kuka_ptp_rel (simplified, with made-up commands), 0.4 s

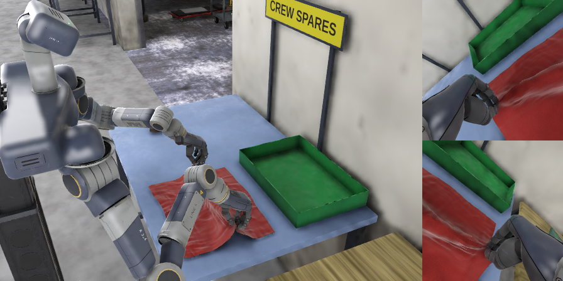R joints 61 46 -88 114 22 -81 45, 471 -186 876, 0 -1 -100, 100 -3 0, 0, tips 15 33 124, 18 47 124, 4 46 125, -12 47 122, -28 49 109. L joints 54 54 -91 111 26 -78 51, 482 156 877, 0 0 -100, -100 3 0, 0, tips 17 -43 122, 20 -57 124, 4 -56 124, -13 -54 122, -28 -55 109. Torso joints 570. Base. Camera 42 -1022 1724, 33 79 -51, 91 -40 -2

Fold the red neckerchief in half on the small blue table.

R: PTP_REL {A1 -2.33, A2 2.01, A3 3.75, A4 0.58, A5 2.64, A6 -2.68, A7 -0.15}
R: GRIP(0.1)
L: PTP_REL {A1 -1.68, A2 1.83, A3 3.28, A4 0.40, A5 2.62, A6 -2.29, A7 -0.50}
